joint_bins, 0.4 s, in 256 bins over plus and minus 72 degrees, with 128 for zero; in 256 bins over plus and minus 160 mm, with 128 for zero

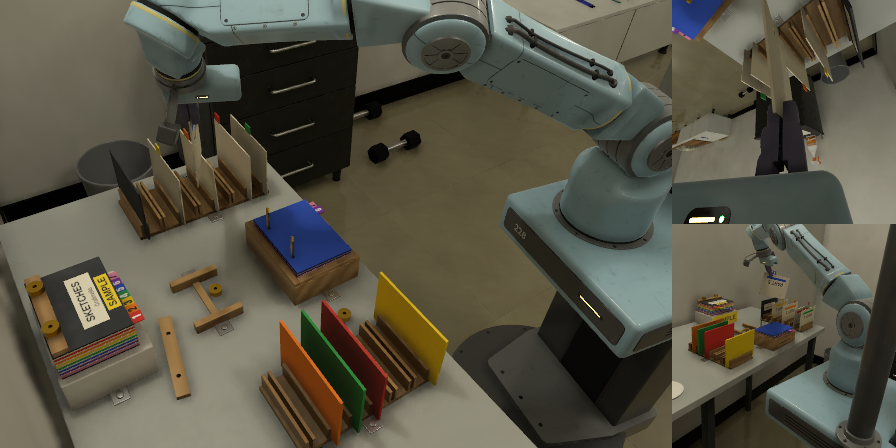R joints 6 57 -29 46 -25 93 52, 693 -259 1030, -10 -35 -93, 97 -23 -2, 1. Torso joints 519. Base. Camera 806 508 1507, -32 -67 -67, -92 39 5

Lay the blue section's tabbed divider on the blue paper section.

135 124 129 132 140 152 146 0 128 128 128 128
